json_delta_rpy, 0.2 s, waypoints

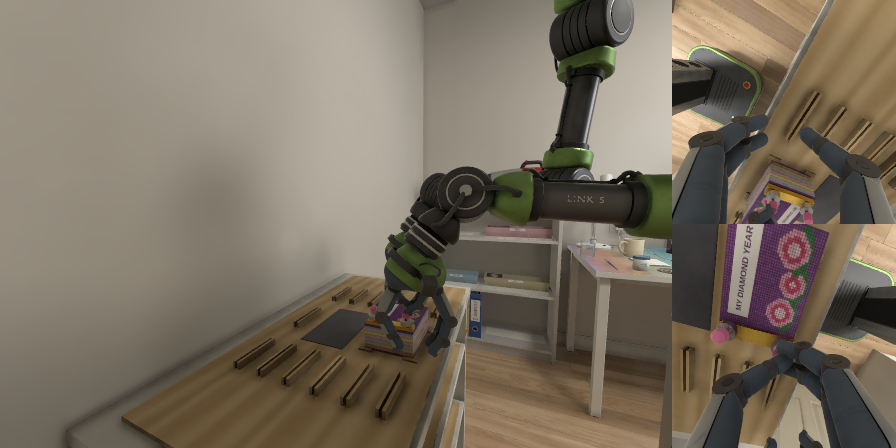R 408 132 114, 0 0 -100, -93 -38 0, 0, tips 0 1 140, 12 1 144, -12 1 144. L 358 274 117, 0 0 -100, 92 39 0, 34, tips 0 26 146, 12 -25 147, -12 -25 147. Base. Camera 242 731 357, 48 -87 -11, -88 -48 -3

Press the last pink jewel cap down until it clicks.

{"right": {"position": {"x": 3.6, "y": 1.7, "z": -2.5}, "thumb": {"thumb_x": 0.0, "thumb_y": 6.0, "thumb_z": -2.0}, "index": {"index_x": 0.0, "index_y": -7.0, "index_z": -3.0}, "middle": {"middle_x": 0.0, "middle_y": -6.0, "middle_z": -2.0}}, "left": {"position": {"x": 0.3, "y": 0.2, "z": -0.2}, "thumb": {"thumb_x": 0.0, "thumb_y": 0.1, "thumb_z": 0.0}, "index": {"index_x": 0.0, "index_y": 0.3, "index_z": -0.1}, "middle": {"middle_x": 0.0, "middle_y": -0.1, "middle_z": -0.1}}, "base": {"forward": 0.0, "left": -0.1, "turn_left": 0.0}}
